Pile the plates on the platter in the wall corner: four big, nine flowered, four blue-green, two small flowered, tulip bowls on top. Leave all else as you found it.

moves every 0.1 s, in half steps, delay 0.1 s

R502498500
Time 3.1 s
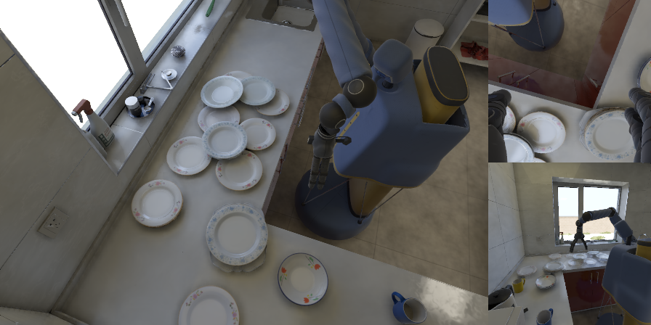C560 R560736383501600500489500401152t500408677i515590678m485590678e562639497

R502496500
R502492500e498494500
R502486500e498486500
R502478498e498480500
R502472498e498476500
R502466500e498468500
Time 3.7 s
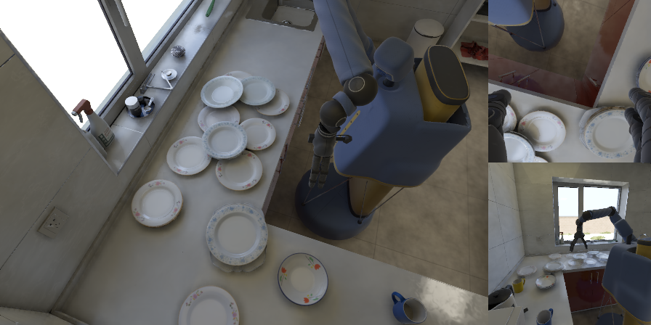C560 R560733383501600500489500401152t500408677i515590678m485590678e563634497

R502460500e498462500
R504454500e498460500
R504450500e502458500
R502448500e504456502
R502452498e502458500
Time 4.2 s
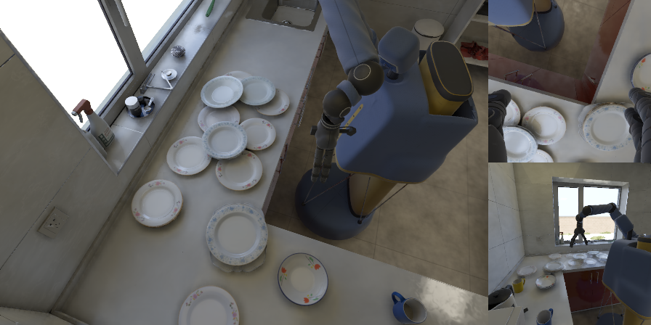C560 R560722384501600500489500401152t500408677i515590678m485590678e563625497

R502458498e498460500
R502460500e496460500
R502456500e498458500
R502454500e500458500
R502458500e498460500
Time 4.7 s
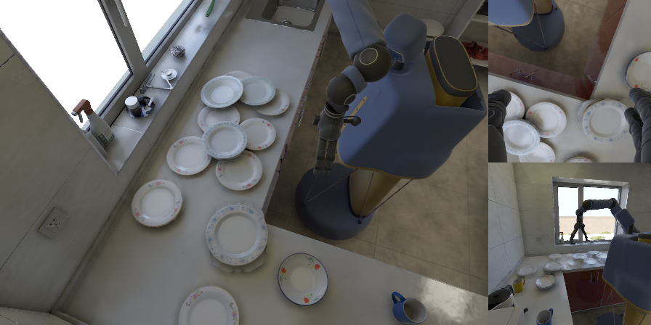C560 R560709383501600500489500401152t500408677i515590678m485590678e563611497

R502458500e498460500
R502460498e496460500
R504456498e498460500
R504458500e498460500
R502456500e500460500
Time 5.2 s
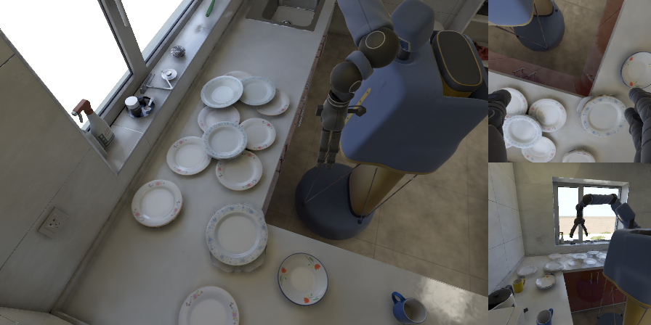C560 R560699383501600500489500401152t500408677i515590678m485590678e563602497

R502460500e498462500
R502460500e496462500
R502458500e498460500
R502456498e500460500
R504458498e498462500
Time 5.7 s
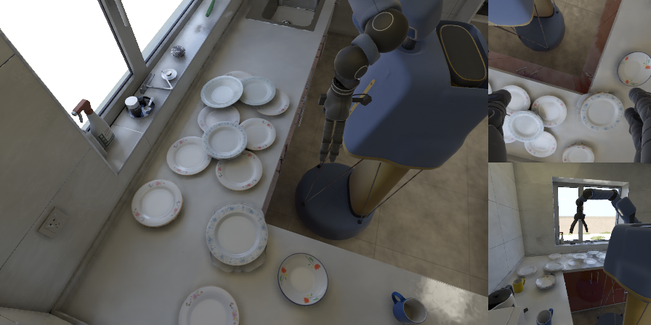C560 R560688384501600500489500401152t500408677i515590678m485590678e563591497

R504460500e498462500
R502460500e498462500
R502460500e498462500
R502460498e498462500
R504460498e498462500
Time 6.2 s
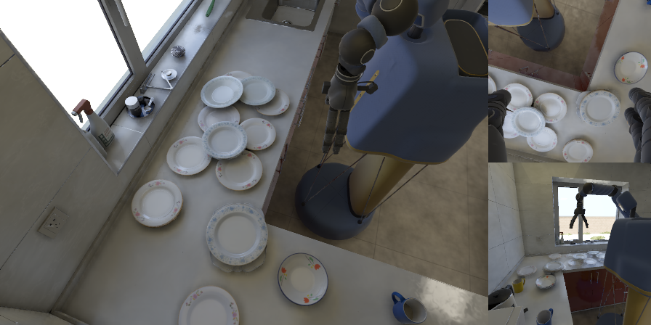C560 R560676384501600500489500401152t500408677i515590678m485590678e563578497

R504456500e498460500
R502458500e496460500
R502458500e498460500
R502458500e500460500
R504456498e500460500
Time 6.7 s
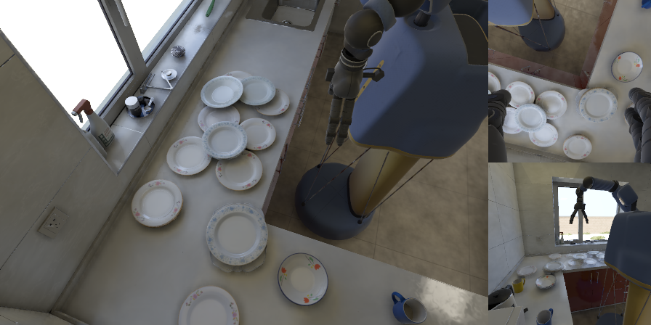C560 R560665384501600500489500401152t500408677i515590678m485590678e563567497

R504458498e498460500
R502460500e496462500
R502458500e496462502
R502458500e498460500
R504458500e500458500
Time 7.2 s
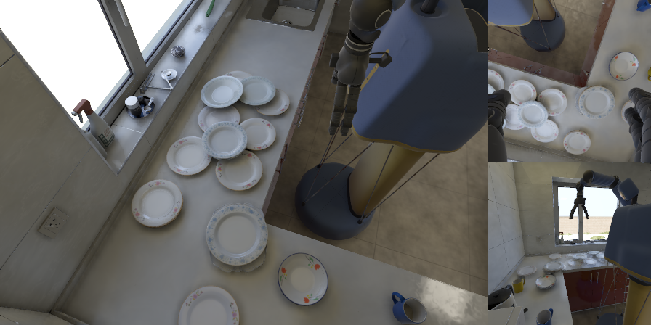C560 R560655383501600500489500401152t500408677i515590678m485590678e563558497

R504458498e498460500
R504458498e498462500
R502458500e498462500
R502462500e496462500
R502468500e492464500
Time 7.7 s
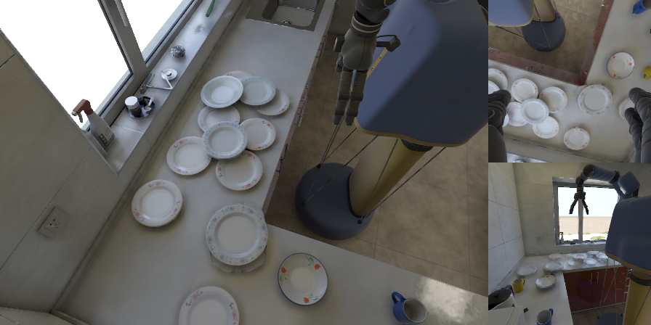C560 R560644383501600500489500401152t500408677i515590678m485590678e563547497

R504474498e492470500
R504480498e494480500
R504488500
hold
hold
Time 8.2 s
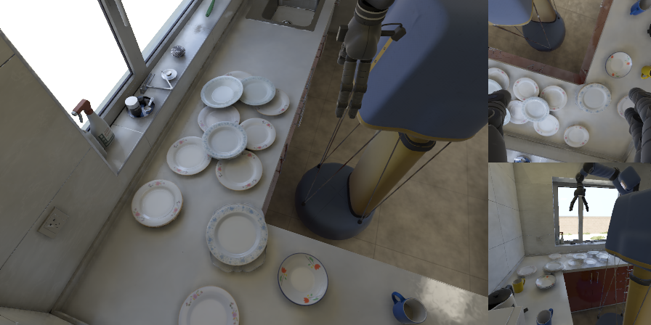C560 R560638383501600500489500401152t500408677i515590678m485590678e562540497

hold
hold
R500502520494500500500t500505500i500495500m500495500
R498508544486500498500t500512500i500488500m500488500
R492514576478500494500
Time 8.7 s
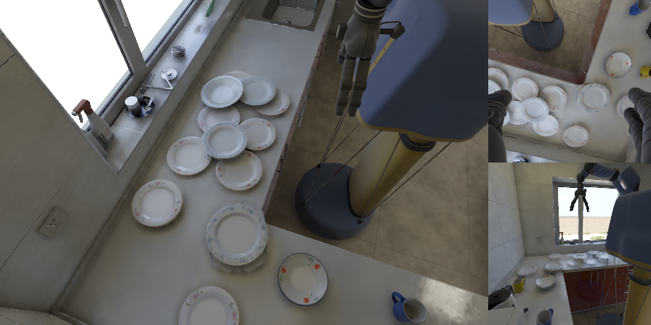C560 R560639387501600495489495401148t500414677i515584679m485584679e557543505

R490518596474500490500t500510499i500490499m500490499e413562662
R490522606472498488500t500507499i500489499m500489499e421576674
R490528604474494488500t500506500i500489500m500489500e433586672
R490536602478490488500t500506500i500488500m500488500e447594668
R488544602482486490500t500507500i500487500m500487500e465596662
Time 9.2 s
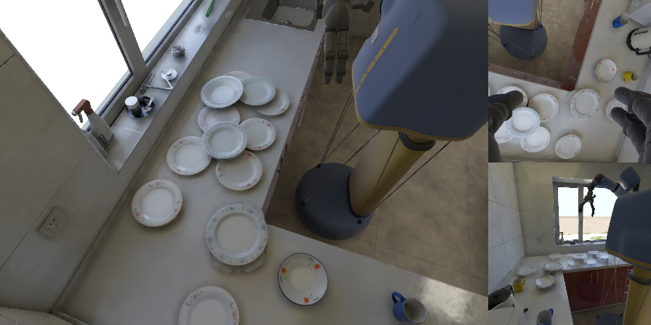C560 R557645412510596473491474404120t500426677i515569678m485569678e540558542

R484552604484482492500t500508500i500488500m500488500e481596656
R480556606488478494500t500508500i500488500m500488500e492592644
R476560604490474496500t500508500i500488500m500488500e506582628
R474564600494472498500t500509500i500488500m500488500e514570608
R472566594498470500500t500509500i500488500m500488500e520556590
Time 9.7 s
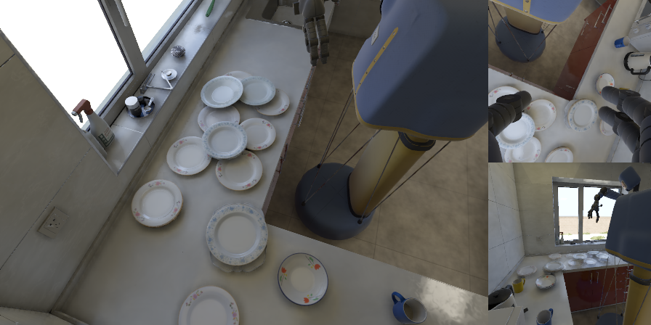C560 R551661441522590463507461408090t500438677i515550678m485550678e536583582

R472570590500466504500t500510500i500488500m500488500e522544572
R470572588502464508500t500510500i500488500m500488500e522532558
R468574586504462510500t500511500i500488500m500488500e520522544
R468578584506460512500t500512500i500489500m500489500e516514532
R466578582508458514500t500512500i500495500m500495500e512508520
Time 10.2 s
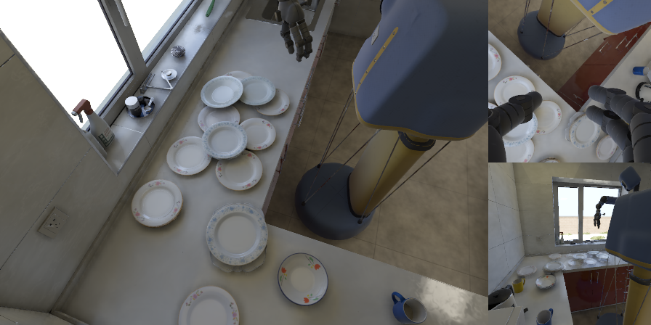C560 R542683469528592472543462418054t500455677i515531678m485531678e542596602

R462578580508456518500t500512500i500496500m500496500e508504512
R460580576508454520500t500512500e504504508
R460580574510454520500t500503499i500496499m500496499e500504504
R458582574510452522500t500501500i500499500m500499500e498510502
R456582572510450524500t500503500i500498500m500498500e496514504
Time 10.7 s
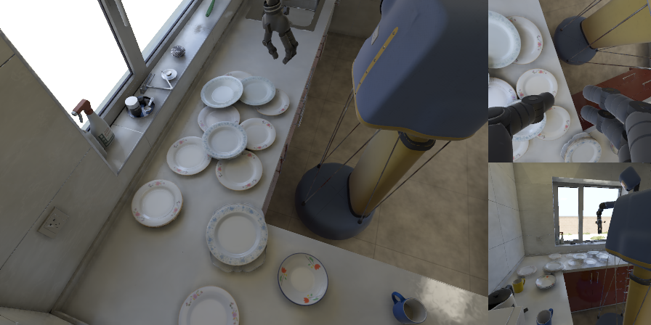C560 R532704489523596486575473440037t500467676i515526678m485526678e543598605

R454582570510450526500t500513497i500493498m500493498e496518508
R452582570508450526500t500501500i500501500m500501500e500524514
R448582568508450526500t500500501e500534520
R446582566508450528500e504540528
R444582566506450530500e512548538
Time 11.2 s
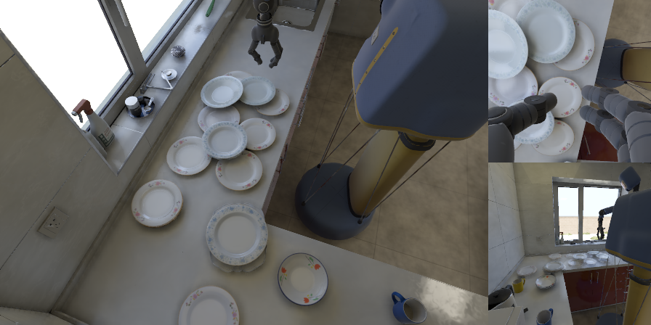C560 R518727509506600498598494481032t500471676i515526677m485526678e542604608

R440580566504452530500t500501500e522554550
R436578564504452530500
R434576564502454528500
R428572564500456528500
R422568564496458526500e564576576
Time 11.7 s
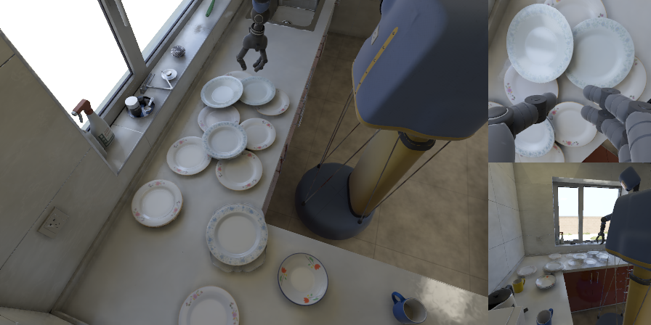C560 R499752529480598496594520529033t500472677i515527678m485527678e551624625

R416562564494460524500e568568570
R410556564492464520500
R406546562490470514500
R408536556490476510500
R426522542492484508500e516524514
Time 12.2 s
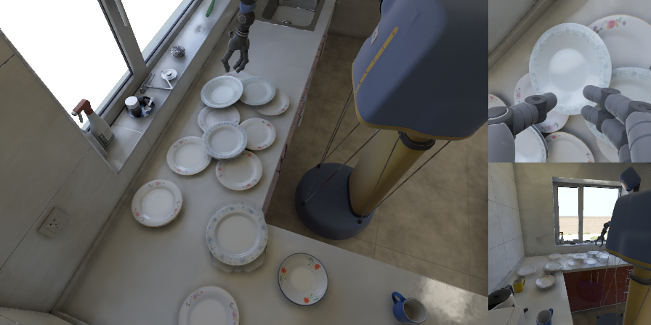C560 R476768546472594481577534554033t500472677i515527678m485527678e563639638

R450510524496492504500e502514504
R476498508e500510502
R494496500498500502500e502508502
hold
R500494498500500502500
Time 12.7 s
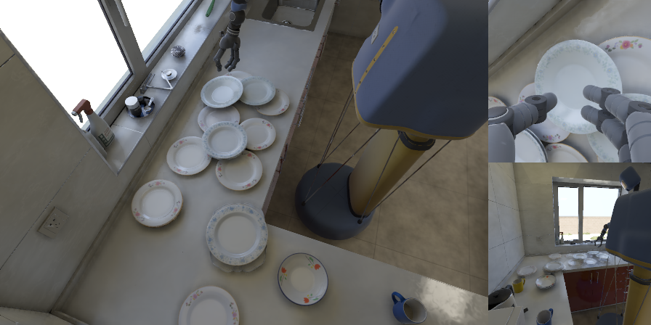C560 R469770550471593478574536556033t500472677i515527678m485527678e564641638

B501501502
B504505509
B509511521
B514518534
B519524546
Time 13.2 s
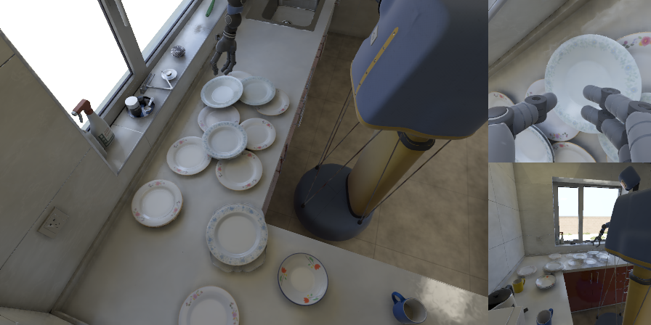C560 R460769535472593476570537560033t500472677i515527678m485527678e549641628

B524530557
B527535565
B529538571
B530540575
B530540576
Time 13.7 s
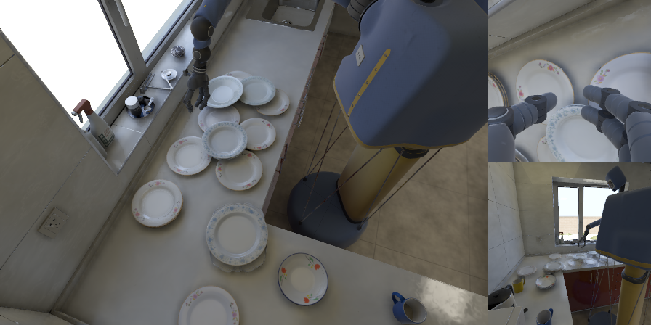C560 R434770475478593471556537575033t500472677i515527678m485527678e507640592

B530539574
R504496500 B528537569
B525533562
B522528554
B518522543
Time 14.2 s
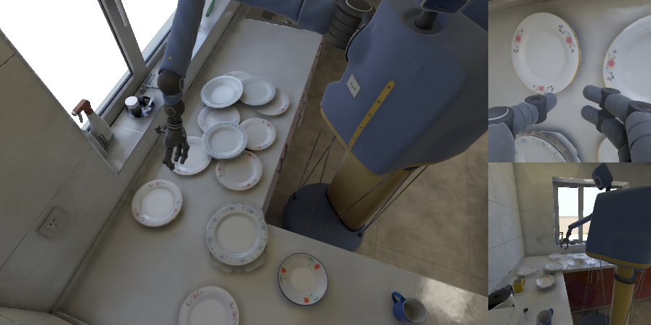C560 R422770400486593466535536586033t500472677i515527678m485527678e461640531

B513516529
B507509516
hold
hold
hold
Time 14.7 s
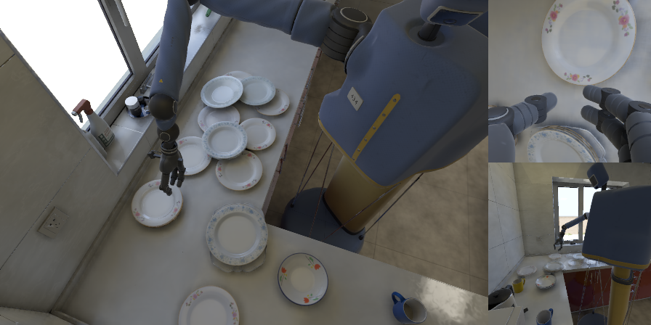C560 R423769378489593465528537589033t500472677i515527678m485527678e449640506

hold
hold
hold
hold
hold
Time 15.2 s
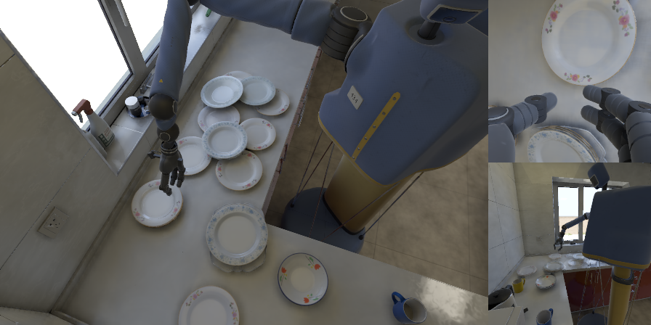C560 R422770378489593465528537589033t500472677i515527678m485527678e449640505

R490508500506500498500
R474522496516498496500
R446536474526492494500e466536402
R422546454532488492500e460572374
R420546450532488492500e468582360
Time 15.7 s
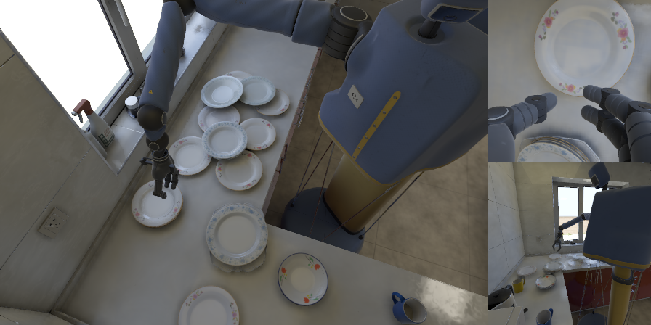C560 R411777374495598480525520595033t500472677i515527678m485527678e443647487

R430540454530488494500e473554354
R440536462528490496500
R450522468522492498500
R466518478518494500500
R484506488
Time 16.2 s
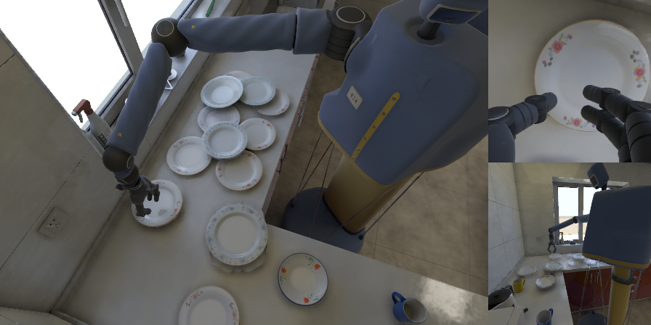C560 R395787365501600502516498599033t500472677i515527678m485527678e439655453

hold
hold
hold
R502496498
R502494496
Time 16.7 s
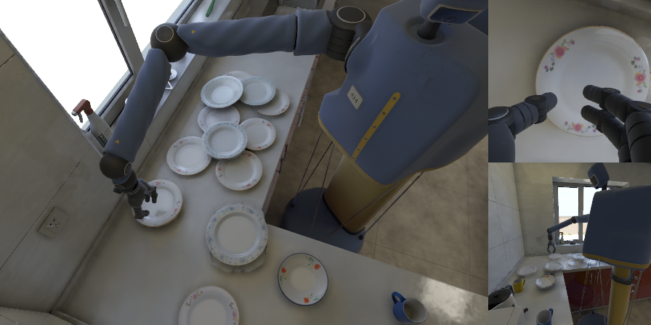C560 R395787365501600503516497599033t500472677i515527678m485527678e439655451

R504492494
hold
hold
hold
R502508486
R500520470
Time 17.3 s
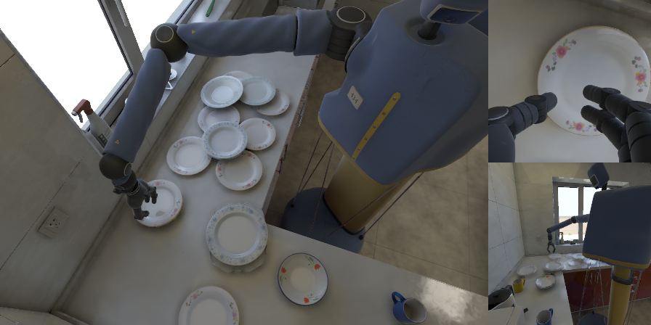C560 R395787364500600503516497599033t500472677i515527678m485527678e439655451

R498536448
R496548440
R500548454
R502536480
R502522496
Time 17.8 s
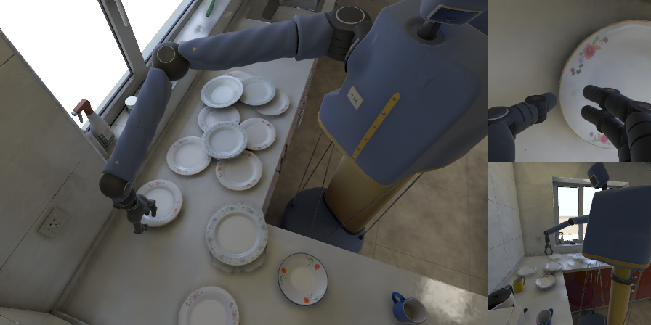C560 R394797353501600504516496599033t500472677i515527678m485527678e440663437

R502510504
R506504516
R508500530
R508500536
R510500536
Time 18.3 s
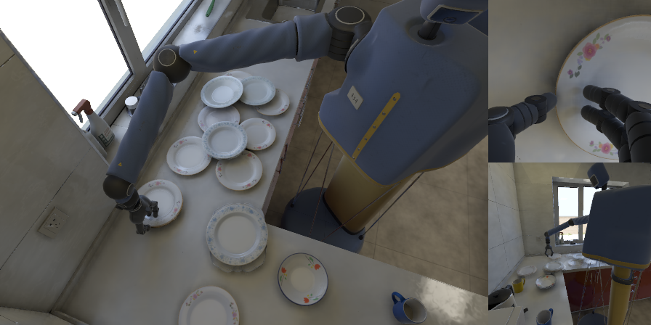C560 R394801355500600503516497599034t500471677i515527678m485527678e440665439

R510502538
R508502534
R506496524t500502499
R504486514498500500500
R506462520488500502500t500502499
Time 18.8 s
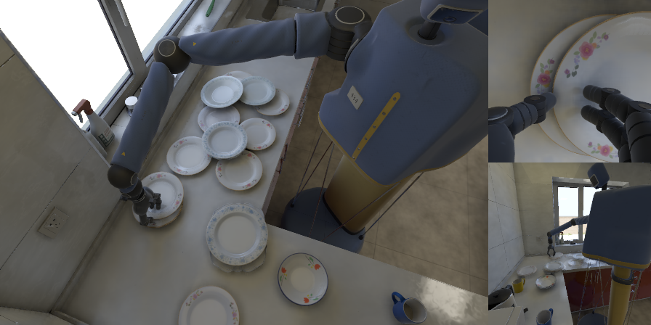C560 R396802364500600503516497599034t500471677i515527678m485527678e439664448

R508442536478500504500e498470610
R510446554472498504500t500500501e508470640
R516464566470498504500e519486650
R514474570468500504500t500499500
R514478568468500504500
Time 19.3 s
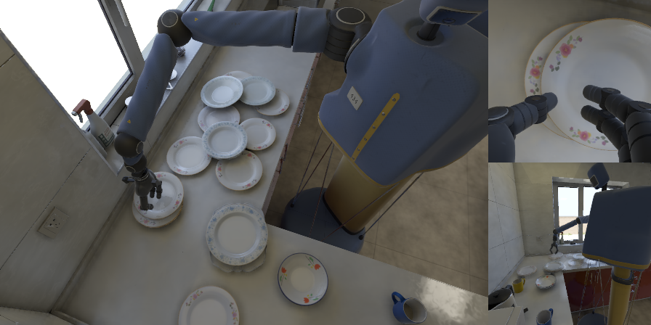C560 R397792375497599484515516598033t500472677i515527678m485527678e441658478

R514482570468500504500
R514480574466500504500
R516484580466500504500
R516492584464500506500
R516500588462500506500
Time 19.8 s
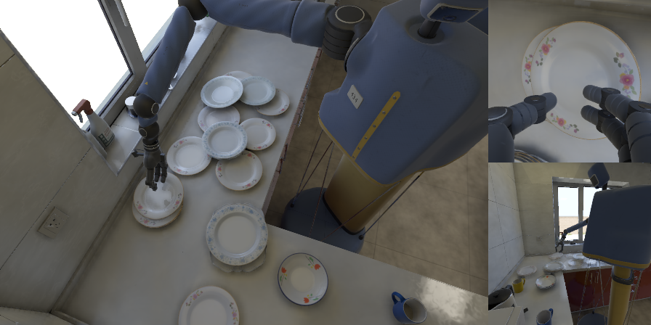C560 R401787394493590457514544589033t500471676i515527678m485527678e454661519

R516514592462500506500
R516526588462498506500
R512536568470498504500
R508542546478500502500
R504536518488500502500e504520502
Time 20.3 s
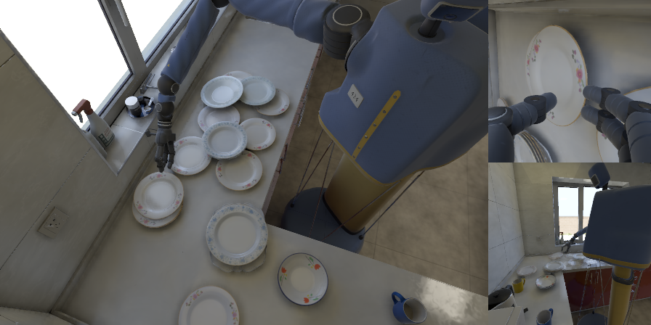C560 R404792416489572431511569571033t500471676i515527678m485527678e474668546

R502528504e494512492
hold
R504502500
hold
hold
